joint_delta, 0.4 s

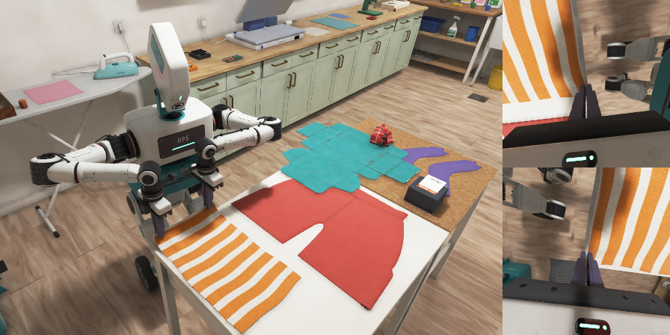R joints 124 54 -112 117 -70 87 -39, 391 -234 192, 0 0 -100, 99 13 0, 4. L joints 102 10 -85 101 104 -95 9, 362 -22 191, -1 0 -100, -99 -13 1, 4. Torso joints 201. Base. Camera 1244 -512 1099, -64 50 -59, 60 80 3

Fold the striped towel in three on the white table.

R537541494567516512527497 L510489515548519500563498 B500500500
